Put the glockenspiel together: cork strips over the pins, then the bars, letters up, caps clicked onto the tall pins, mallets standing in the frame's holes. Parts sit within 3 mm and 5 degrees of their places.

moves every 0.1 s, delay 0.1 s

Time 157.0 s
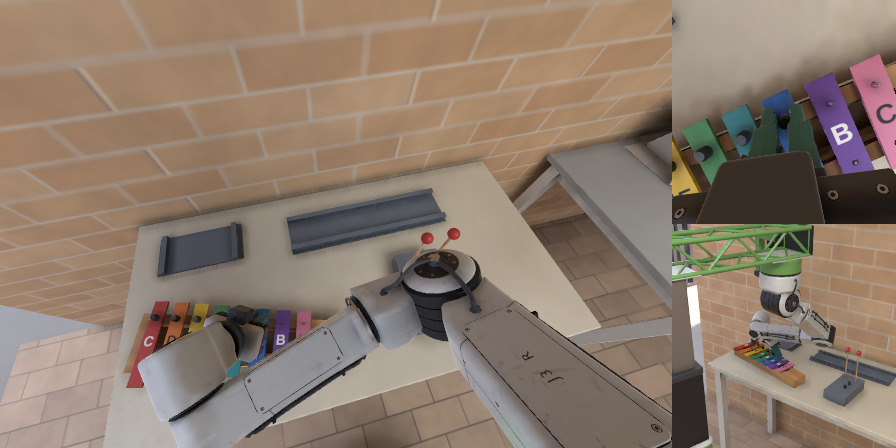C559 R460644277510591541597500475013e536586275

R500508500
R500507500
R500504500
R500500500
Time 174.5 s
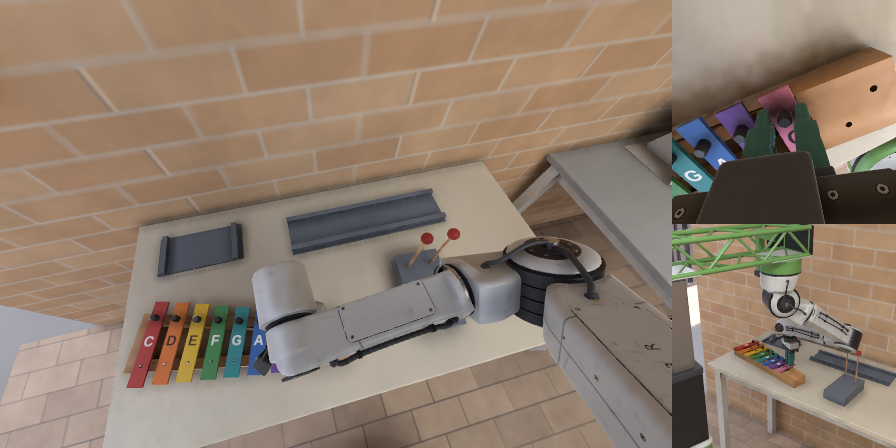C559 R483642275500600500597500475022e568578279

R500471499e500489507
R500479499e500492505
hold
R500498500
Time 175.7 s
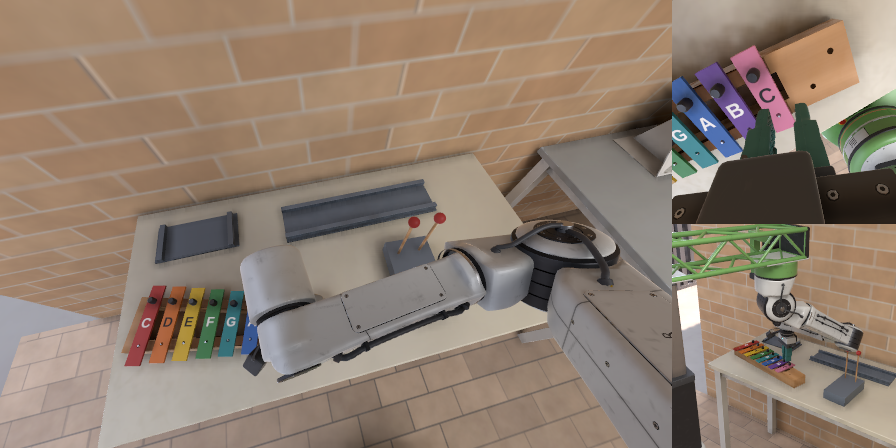C559 R483633275500600500597500475022e568575281

R500501501
hold
hold
hold
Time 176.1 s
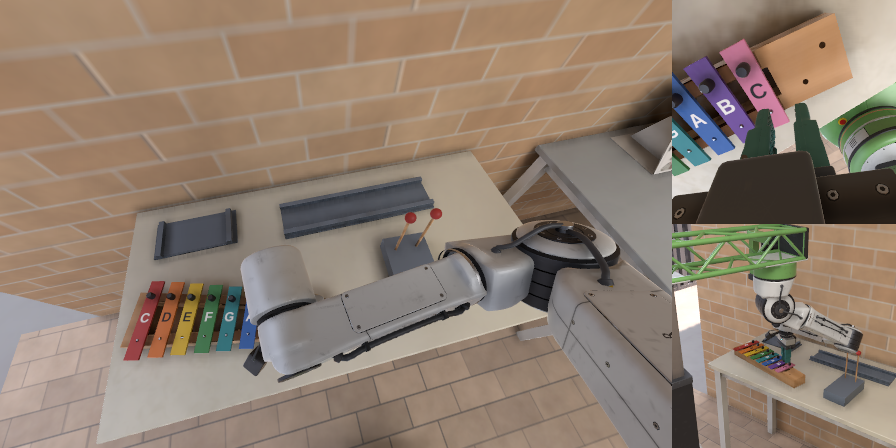C559 R483633275500600500597500475022e568575281

hold
R508494507500502500516
R518487514500503500500
R527480522500505500500
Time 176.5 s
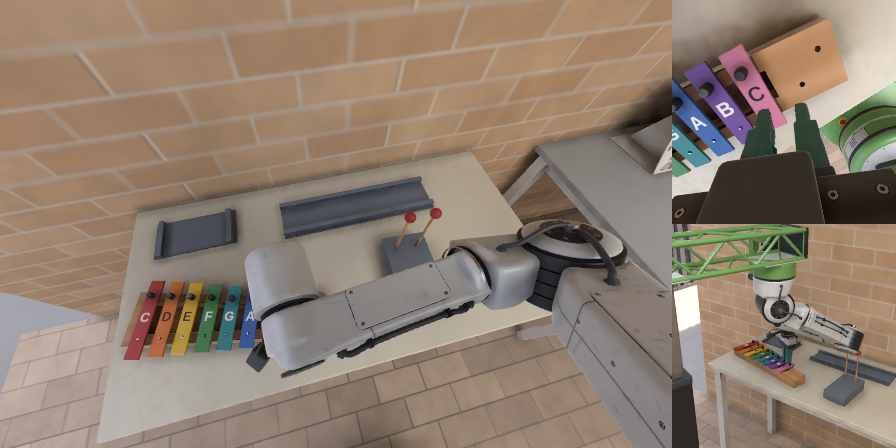C559 R486630278500600500596500473022e572573281

R532477526500506500500
R535475528500506500500e533481497
R535475528500506500500e531479497
R534475529500507500500
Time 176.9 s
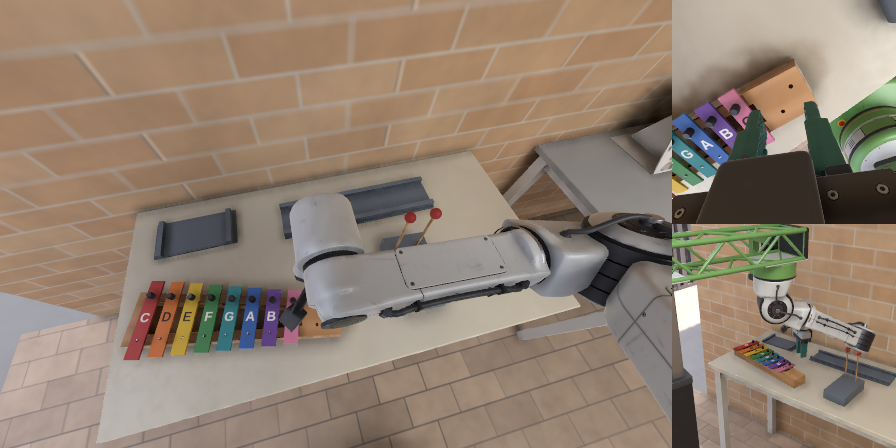C559 R501620290500600500594501465038e586566279

R535475529500507500500
R535474529500507499500
R535475529500508499500
R536478529500508500500e522482492
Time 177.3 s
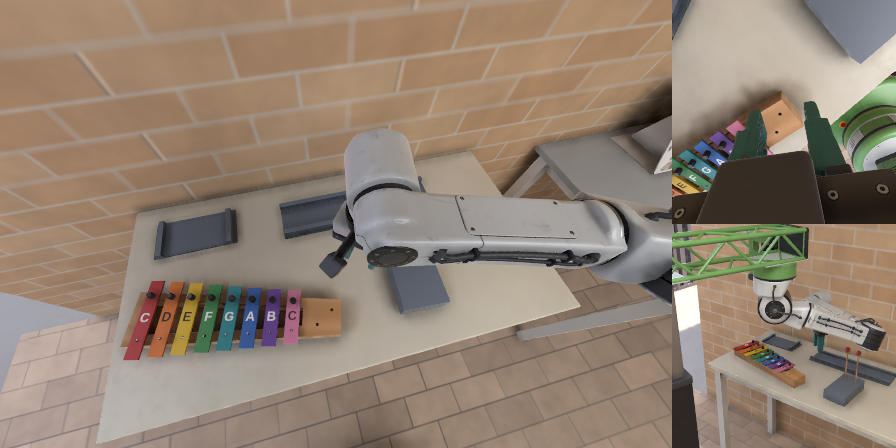C559 R516609302500600500589500455038e597558276

R537481530500508500500e522482491
R538486532500506500500e519485491
R538491532500505500500
R532495526500504500500
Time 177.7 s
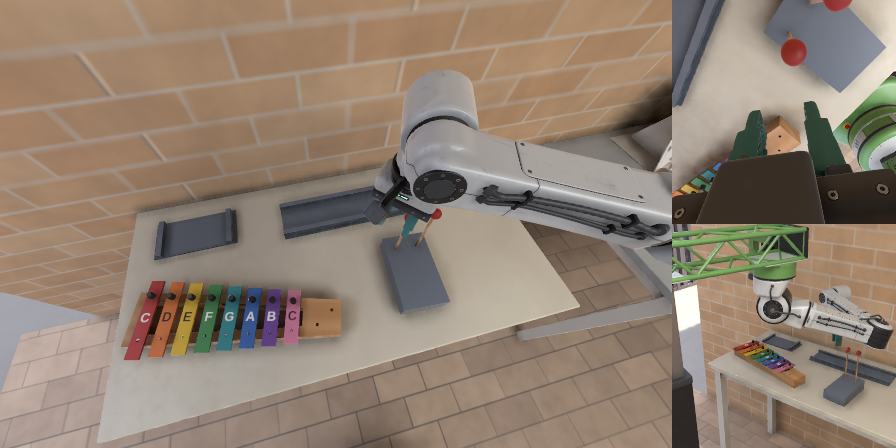C559 R532603316499600500584500446038e606552272

R523498519500503499500
R512500510
R504500503
hold
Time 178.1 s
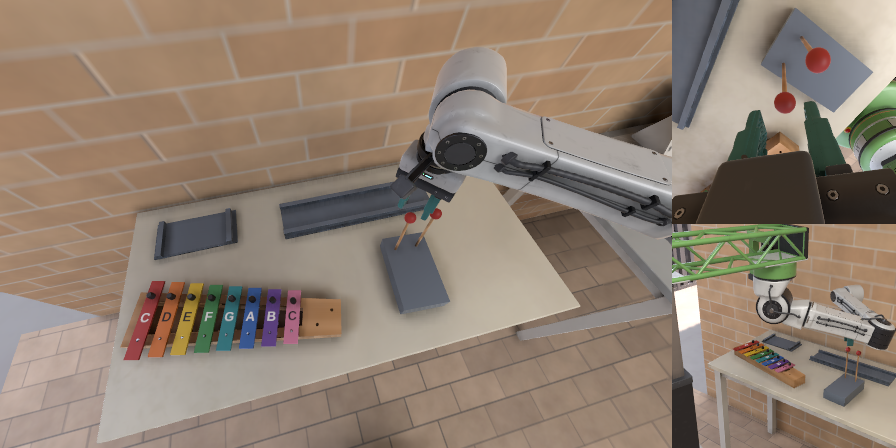C559 R538603321500600500583500444038e608551271

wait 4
R500499499
hold
hold
R500500500
hold
R500504500
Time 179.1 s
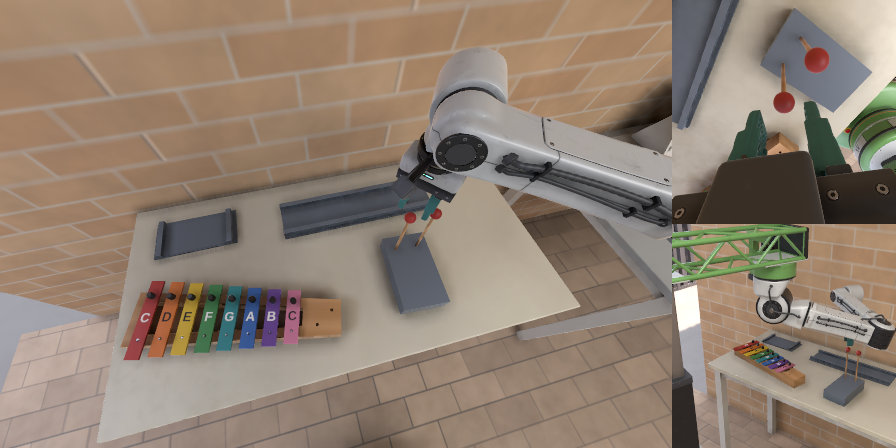C559 R538603321500600500583500444038e608551271

R500512499
R500518499
R500518500
R500516500e500506498
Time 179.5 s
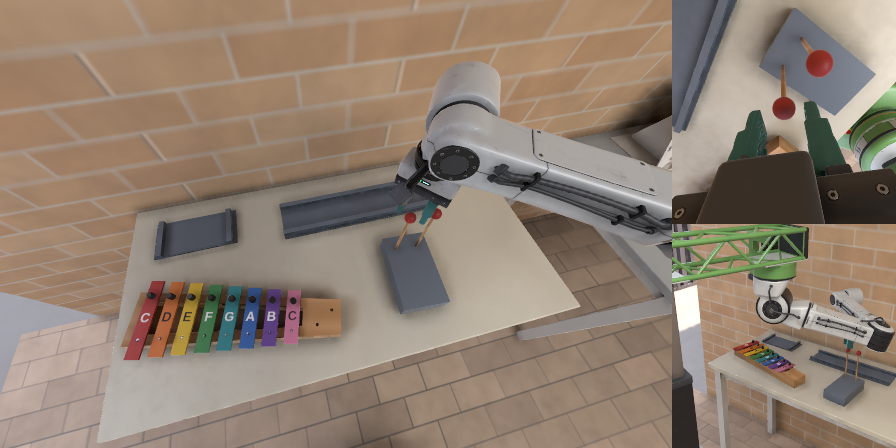C559 R538608321500600500583500444038e607555270

R500515499
R500510500
R500505500
hold
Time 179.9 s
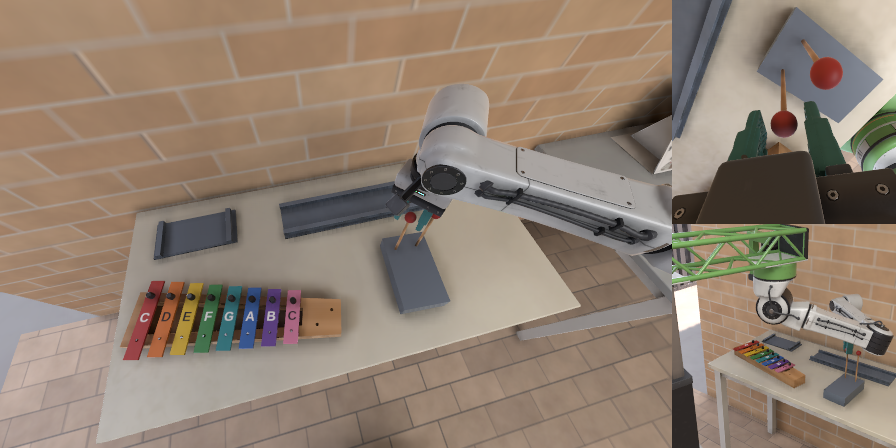C559 R538613321500600500583500444038e607557269

hold
R500499500500500500462
hold
hold
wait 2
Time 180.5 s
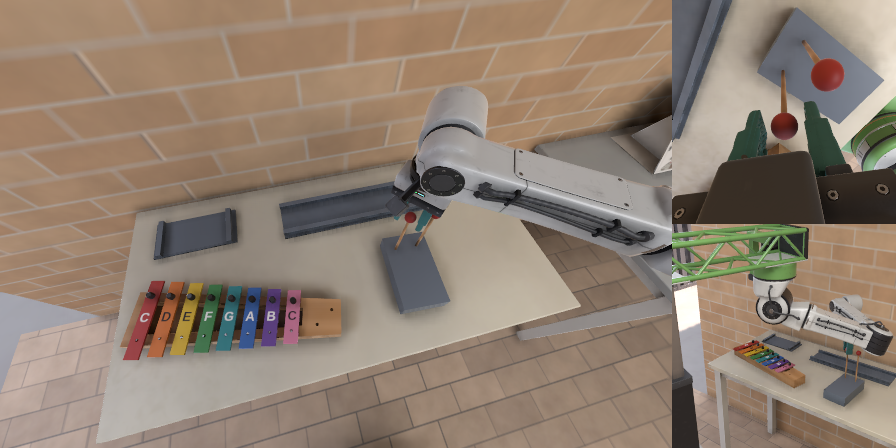C559 R538614321500600500583500444030e607557269

hold
hold
hold
R500493500
